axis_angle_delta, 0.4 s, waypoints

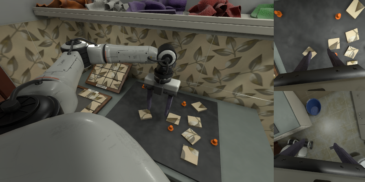R 420 -336 220, 0 0 -100, 0 -100 0, 128. L 417 345 62, -1 0 -100, 49 -87 -1, 70. Base. Head 56 38. Camera 118 72 477, 44 65 -62, 83 -56 0

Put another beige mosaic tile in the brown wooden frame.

right position: 0.0 0.0 -0.1; rotation: 0.81 0.53 -0.26 0.1
left position: 5.6 -5.7 -1.1; rotation: -0.40 -0.59 -0.71 0.7
base: 0.0 0.0 0.0
